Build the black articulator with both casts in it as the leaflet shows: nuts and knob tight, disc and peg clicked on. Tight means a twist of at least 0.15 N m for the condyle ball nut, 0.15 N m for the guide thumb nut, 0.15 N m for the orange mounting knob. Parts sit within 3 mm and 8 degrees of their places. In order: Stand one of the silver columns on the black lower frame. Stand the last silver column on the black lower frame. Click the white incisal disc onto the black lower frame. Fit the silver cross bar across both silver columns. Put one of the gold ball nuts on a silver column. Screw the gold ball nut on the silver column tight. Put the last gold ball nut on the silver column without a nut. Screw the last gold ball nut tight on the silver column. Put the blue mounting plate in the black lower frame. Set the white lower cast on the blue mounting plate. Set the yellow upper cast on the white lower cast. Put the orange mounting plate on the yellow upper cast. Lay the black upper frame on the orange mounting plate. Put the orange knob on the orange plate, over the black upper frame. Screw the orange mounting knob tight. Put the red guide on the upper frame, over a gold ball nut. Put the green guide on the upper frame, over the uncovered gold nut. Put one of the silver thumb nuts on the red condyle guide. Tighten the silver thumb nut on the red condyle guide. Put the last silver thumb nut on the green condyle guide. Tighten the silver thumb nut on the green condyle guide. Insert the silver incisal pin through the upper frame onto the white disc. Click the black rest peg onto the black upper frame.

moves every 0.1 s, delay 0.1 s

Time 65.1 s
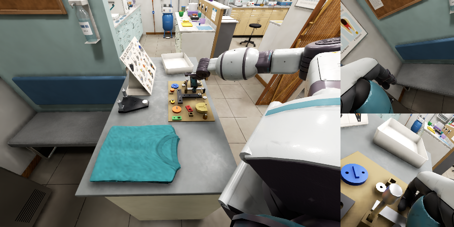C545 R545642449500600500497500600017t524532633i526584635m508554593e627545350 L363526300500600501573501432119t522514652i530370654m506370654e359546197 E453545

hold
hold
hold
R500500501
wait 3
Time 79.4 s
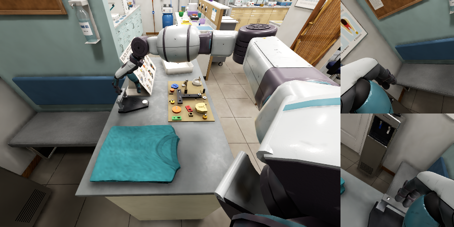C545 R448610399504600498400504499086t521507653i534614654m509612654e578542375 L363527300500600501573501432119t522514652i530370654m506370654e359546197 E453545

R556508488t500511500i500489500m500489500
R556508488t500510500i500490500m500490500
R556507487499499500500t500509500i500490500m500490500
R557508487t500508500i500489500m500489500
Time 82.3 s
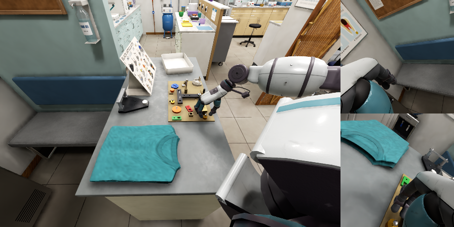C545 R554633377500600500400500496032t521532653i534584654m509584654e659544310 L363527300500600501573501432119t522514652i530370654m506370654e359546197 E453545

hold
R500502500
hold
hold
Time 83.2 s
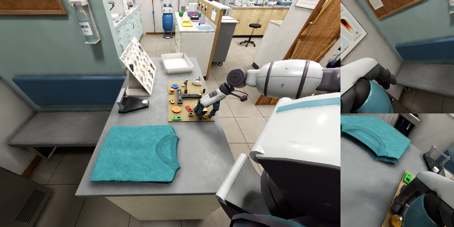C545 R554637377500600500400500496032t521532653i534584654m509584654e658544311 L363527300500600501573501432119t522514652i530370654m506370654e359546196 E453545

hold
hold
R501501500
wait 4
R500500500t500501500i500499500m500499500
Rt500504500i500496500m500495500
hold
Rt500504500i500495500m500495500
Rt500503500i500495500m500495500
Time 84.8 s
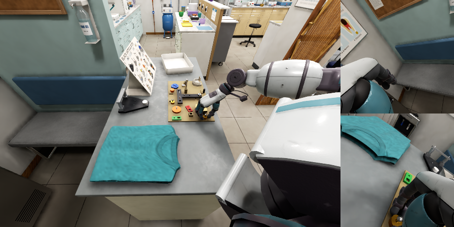C545 R554637377500600500400500496020t522536653i534577655m509575655e658544311 L363527300500600501573501432119t522514652i530370654m506370654e359546197 E453545

Rt500510498i499498499m500497498
Rt501512497i499497498m500495498
Rt501508498i500497499m500496499
R500500500
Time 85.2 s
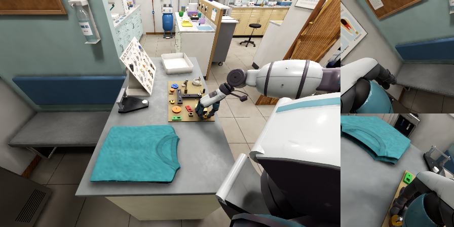C545 R554637377500600500400500496018t522538653i534576655m509575654e658544311 L363527300500600501573501432119t522514652i530370654m506370654e359546197 E453545

hold
hold
R499489500
R497477500500499501500
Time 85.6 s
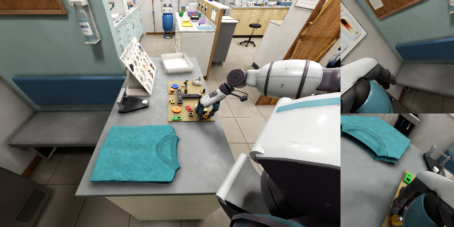C545 R554637377500600500400500496018t522538653i534576654m509575655e658544311 L363527300500600501573501432119t522514652i530370654m506370654e359546196 E453545

R488466501500496501500t500508498i499496499
R478463502500491500500m500495498e493502514
R465467505500485499500t500510498i499495499e483504532
R455475507500482499500m499494498
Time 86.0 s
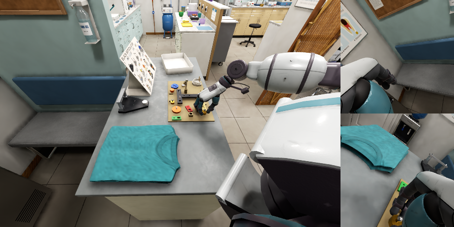C545 R549625377499600500401499490018t522538653i534576654m509575655e657544312 L363527300500600501573501432119t522514652i530370654m506370654e359546197 E453545

R448485508500480500500
R446492507500480500500
R446495507499480500500i499495498
R445496507500480500500
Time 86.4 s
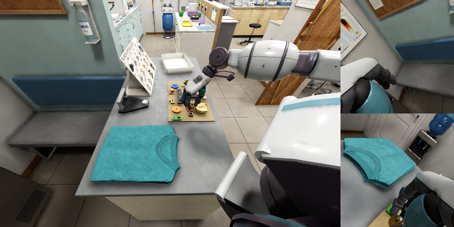C546 R530618379500600501407500464017t522538653i534576655m508575655e645544331 L363527300500600501573500432119t522514652i530370654m506370654e359546196 E453545

R445496507500480500500
R446496506500480500500
R446496507500480500500
R446497507501480500500
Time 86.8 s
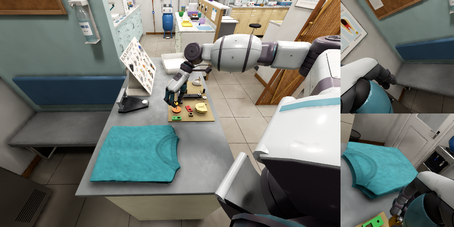C545 R508616382500600500421500439017t522538653i534576654m508575655e625544352 L363527300500600501573501432119t522514652i530370654m506370654e359546197 E453545

R445496507501480500500e438496537
R446496506501480499500e436494533
R445495507501480500500e434495529
R446497506500481500500e432498525
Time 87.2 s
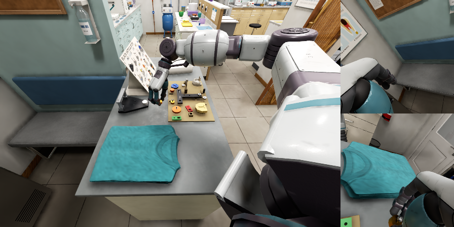C546 R486615385500600500441500419017t522538653i534576654m508575655e600542367 L363527300500600501573501432119t522514652i530370654m506370654e359546196 E453545

R446497506500481500500e430499521
R446496507501480499500e427499517
R445496507501480500500e425499513
R446497506501480500500e426500508
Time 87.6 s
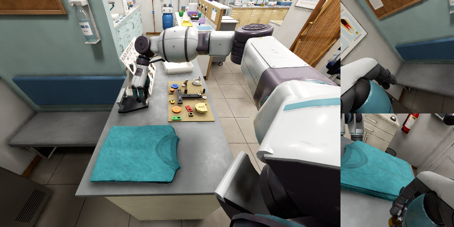C546 R464614387500600500466500406017t522538653i534576654m508575655e572542376 L363527300500600501573501432119t522514652i530370654m506370654e359546196 E453545

R447497506501480500500e426500503
R448496506501481499500e426500498
R453497506501483499500e431500494
R460498505501485500500e441500492
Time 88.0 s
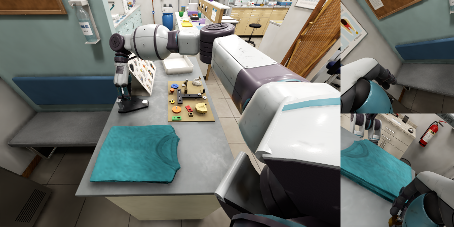C545 R443612390499600499493499400017t522538653i534576654m508575655e542542377 L363527300500600501573501432119t522514652i530370654m506370654e359546196 E453545

R471500504502489500500
R482502502502493500500
R492502502
R498500501
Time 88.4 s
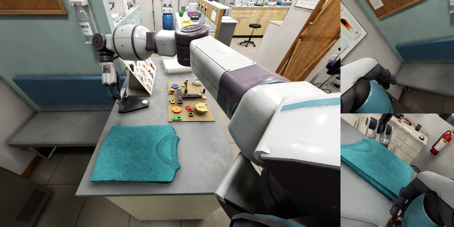C545 R430612391500600500510500401017t522538653i534576654m508575655e523543374 L363527300500600501573500432119t522514652i530370654m506370654e360546197 E453545

hold
R501500500
hold
R500501500
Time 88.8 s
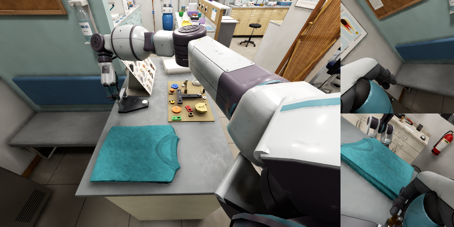C545 R429612392499600501511501401017t522538653i534576654m508575655e521543374 L363527300500600501573501432119t522514652i530370654m506370654e359546196 E453545

R500504501
R501506501
R501506501
R500504500
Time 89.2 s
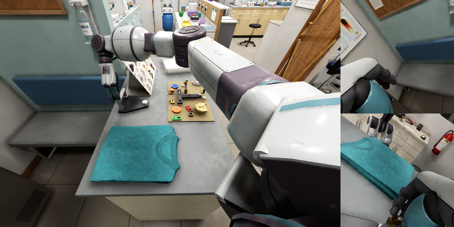C545 R429614392499600501511501401017t522538653i534576654m508575655e521544374 L363527300500600501573501432119t522514652i530370654m506370654e359546196 E453545

R500503500
R500502500
R500503500
R500504500
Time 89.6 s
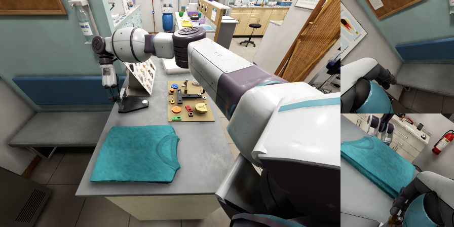C545 R429615392499600501510501401017t522538653i534576654m508575655e521545374 L363527300500600501573501432119t522514652i530370654m506370654e359546196 E453545

R500505500
R500504500
Rt499510497i499496499m500494497
hold
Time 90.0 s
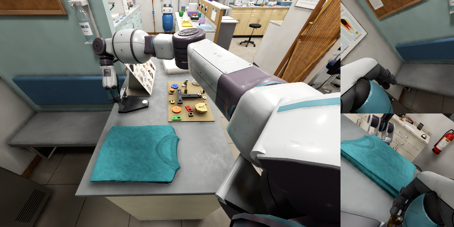C545 R429617392499600501510501401017t522538653i534576654m508575655e521545374 L363527300500600501573501432119t522514652i530370654m506370654e359546196 E453545

hold
R500501501500510500500t500513496i499495498
R500501501500523500500t500517495i499493498m500492496e521499506
R501501501500538500500t501517495
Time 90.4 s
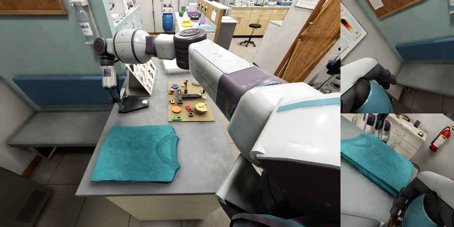C545 R429617392500600501502501400017t521538653i533576654m508575654e522546374 L363527300500600501573501432119t522514652i530370654m506370654e359546197 E453545

R501501501500549501500i499493498e555497509
R502501501500555502500
R502501501500555502500e563491504
R501501500499551502500
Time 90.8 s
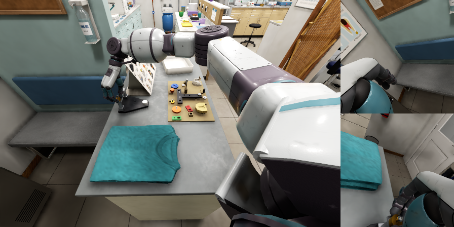C545 R429617392501600502439502421016t520538652i534575654m509574654e541544377 L363527300500600501573501432119t522514652i530370654m506370654e359546197 E453545

R500500500499546502500e544484499
R500501500500541503500
R501500500501536502500
R501500500500531502500e519480497
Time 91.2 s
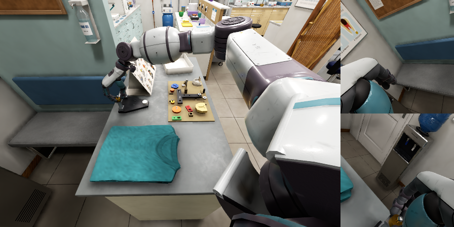C545 R429617392501600501404501471016t520538652i534575654m509574653e558538377 L363527300500600501573500432119t522514652i530370654m506370654e359546197 E453545

R500500500500529502500
R500500500500529501500
R500501499500528500500
R500500499501528500500e505496499
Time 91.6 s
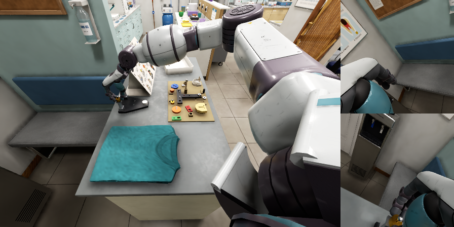C545 R429617392501600499401501512016t520538652i534575654m509574653e563530376 L363527300500600501573500432119t522514652i530370654m506370654e359546197 E453545

R500500499501528500500e504513501
R500500500501531500500e504525502
R500500501501536501500t503517495e498528502
R500499501501540501500
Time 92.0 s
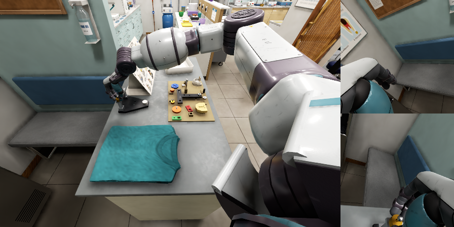C545 R430617392501600499414501551016t520538652i534575654m509574654e565533376 L363527300500600501573500432119t522514652i530370654m506370654e359546197 E453545

R500500500501545500500
R499500499501550499500e461501503
R499499499501553499500
R499499499501554499500e445500500
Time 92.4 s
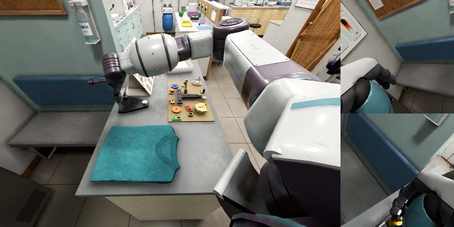C545 R430617392499600499462501593016t521539652i534575654m509574654e557539377 L363527300500600501573501432119t522514652i530370654m506370654e359546197 E453545

R499500499501547499500
R499499499501536498500
R500499499500521498500
R500499499500509498500
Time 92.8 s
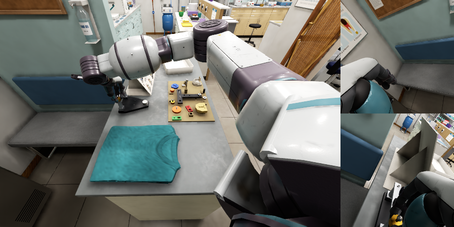C545 R430617392498600500520500598016t521539652i534576654m509574654e540540377 L363527300500600501573500432119t522514652i530370654m506370654e359546197 E453545

hold
hold
hold
Rt501510497i499495498m500495498
R500499500t500502500i500499500m500499500
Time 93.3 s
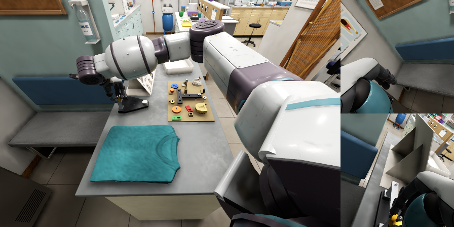C545 R430617392500600500524500597016t521539652i534576654m509574654e536540377 L363527300500600501573501432119t522514652i530370654m506370654e359546196 E453545

R500498500t500499500i500501500m500501500
R500496500e499495500
R500496500t500500499i500501500m500501500
R499496499500499499500t500500499i500501500m500501500
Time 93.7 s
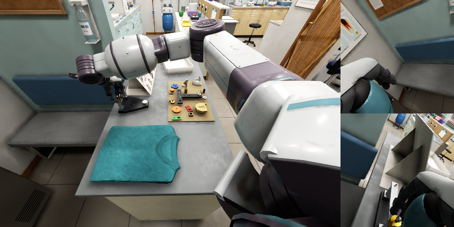C546 R429616392500600500524500597020t521536653i534577654m509576654e536539377 L363527300500600501573501432119t522514652i530370654m506370654e359546196 E453545

R500498499500492499500t500496500i500504500m500504500
R500499500500484500500t500494501i500506500m500507500
R501501501500474500500t500496501i500506500m500507500e527497502
R501500500500465500500
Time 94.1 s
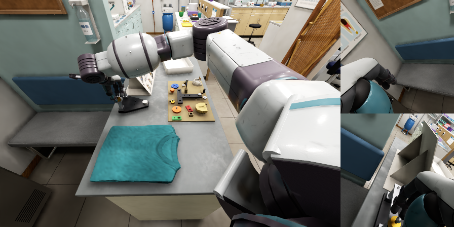C545 R429615391501600500510500600029t521532653i534582654m509581654e539538377 L363527300500600501573500432119t522514652i530370654m506370654e359546197 E453545

R502500501499454500500e547497501
R502501500499447501500
R502500501499449501500e547497498
R501500501499455502500e536493497
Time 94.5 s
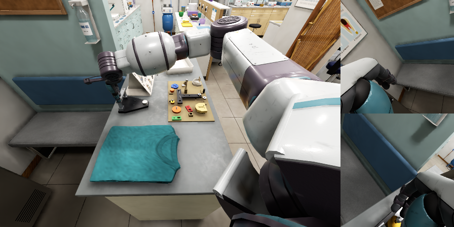C545 R429615392502600500448501585033t521532653i534585654m509584654e554538378 L363527300500600501573501432119t522514652i530370654m506370654e359546197 E453545

R500500501499459502500
R501501500499463501500
R501500501499467501500
R500500501498469501500
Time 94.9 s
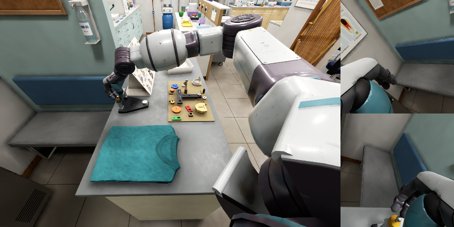C545 R430616392502600501411501545033t521532653i534585654m509584654e565536377 L363527300500600501573501432119t522514652i530370654m506370654e359546196 E453545

R500500501498469501500e501502500
R500500501499469501500
R500500501499469501500e494503501
R500501501499469500500
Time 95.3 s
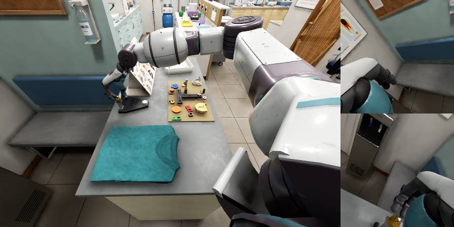C545 R430616392501600501400501504033t521532653i534585654m509584654e566537377 L363527300500600501573501432119t522514652i530370654m506370654e359546196 E453545

R499500501499467500500
R499501500499464499500
R499501501499461499500
R499500501499456499500e458513502
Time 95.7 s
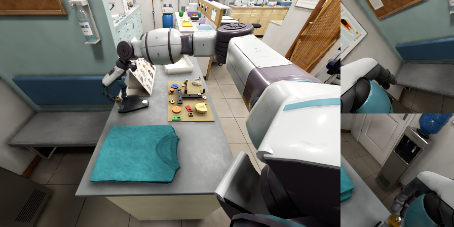C545 R430615392501600501410501457032t521532653i534585654m509584654e560542377 L363527300500600501573501432119t522514652i530370654m506370654e359546196 E453545

R499501500499450499500
R498500499499445499500e435507498
R498501499499442498500
R498499500499447498500e434500491
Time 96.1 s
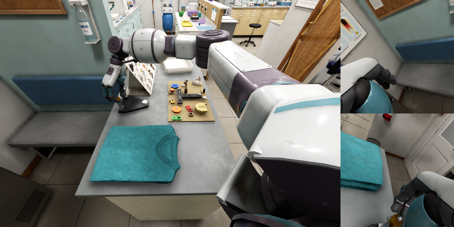C546 R430615392499600500459500409032t521532653i534585654m509584654e542547377 L363527300500600501573501432119t522514652i530370654m506370654e359546196 E453545

R498501499499458498500
R499499500500473498500
R500500499501487498500
hold
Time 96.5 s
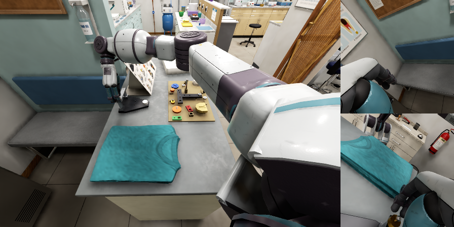C545 R430615392499600499509499400032t521532653i534585654m509584654e523547374 L363527300500600501573500432119t522514652i530370654m506370654e360546197 E453545

hold
hold
R500502500
R500504500t500503500i500499500m500499500
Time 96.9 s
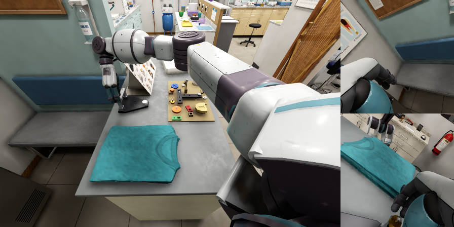C545 R429615392500600500511500401032t521532653i534585654m509584654e521547374 L363527300500600501573501432119t522514652i530370654m506370654e359546197 E453545

Rt500506500i499496500m500496500
hold
Rt500504500i500496500m500496500
Rt500504500i500496500m500496500
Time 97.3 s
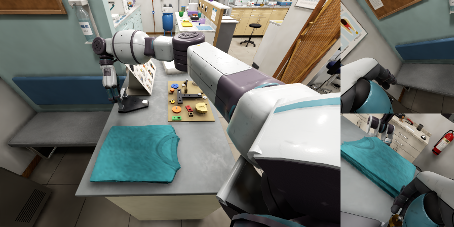C545 R429616392500600500511500401024t521537653i533581654m509581654e521548374 L363527300500600501573501432119t522514652i530370654m506370654e359546196 E453545

Rt500504500i500496500m500496500
Rt500499500i500495500m500501500
Rt500501500i500499500m501500500
Rt501508498i500498499m500497499
